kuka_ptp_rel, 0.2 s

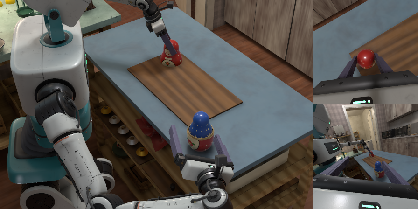R joints 29 55 3 72 -41 107 -48, 427 -339 281, 2 100 -7, 92 -5 -39, 128. L joints 71 78 -75 108 -108 66 33, 507 410 79, 41 0 -91, 0 -100 0, 67. Torso joints 291. Camera 185 -1261 1214, 11 75 -65, 98 -17 -3

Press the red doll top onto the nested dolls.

L: GRIP(53.7)
